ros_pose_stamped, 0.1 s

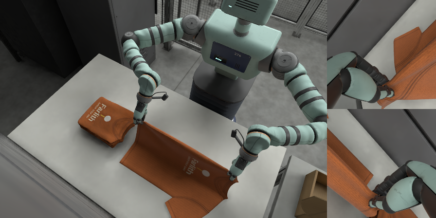R 582 -197 153, 0 0 -100, 100 0 0, 0, tips 12 29 105, 18 41 105, 3 43 106. L 586 235 153, 0 0 -100, -100 0 0, 0, tips 13 -31 105, 18 -43 106, 4 -42 105. Base. Camera 947 128 1028, -46 -27 -85, -52 85 2
right_pose: {position: {x: 0.5821, y: -0.1966, z: 0.1528}, orientation: {x: 0.707, y: 0.708, z: 0.002, w: 0.001}}
right_gripper: {position: 0.0003}
right_thumb: {thumb_x: 0.0124, thumb_y: 0.0294, thumb_z: 0.1053}
right_index: {index_x: 0.0180, index_y: 0.0412, index_z: 0.1052}
right_middle: {middle_x: 0.0030, middle_y: 0.0434, middle_z: 0.1059}
left_pose: {position: {x: 0.5858, y: 0.2350, z: 0.1531}, orientation: {x: 0.707, y: -0.707, z: 0.000, w: 0.002}}
left_gripper: {position: 0.0000}
left_thumb: {thumb_x: 0.0134, thumb_y: -0.0310, thumb_z: 0.1054}
left_index: {index_x: 0.0178, index_y: -0.0429, index_z: 0.1058}
left_middle: {middle_x: 0.0039, middle_y: -0.0421, middle_z: 0.1054}
base: {forward: 0.0000, left: 0.0000, turn_left: 0.000}

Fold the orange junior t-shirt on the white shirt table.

right_pose: {position: {x: 0.5975, y: -0.1965, z: 0.1676}, orientation: {x: 0.707, y: 0.707, z: 0.001, w: 0.001}}
right_gripper: {position: 0.0000}
right_thumb: {thumb_x: 0.0187, thumb_y: 0.0707, thumb_z: 0.0796}
right_index: {index_x: 0.0142, index_y: 0.0147, index_z: 0.0890}
right_middle: {middle_x: 0.0045, middle_y: 0.0293, middle_z: 0.0975}
left_pose: {position: {x: 0.6013, y: 0.2359, z: 0.1671}, orientation: {x: 0.707, y: -0.707, z: 0.001, w: 0.001}}
left_gripper: {position: 0.0003}
left_thumb: {thumb_x: 0.0185, thumb_y: -0.0723, thumb_z: 0.0795}
left_index: {index_x: 0.0146, index_y: -0.0154, index_z: 0.0896}
left_middle: {middle_x: 0.0043, middle_y: -0.0286, middle_z: 0.0974}
base: {forward: 0.0000, left: 0.0000, turn_left: -0.001}
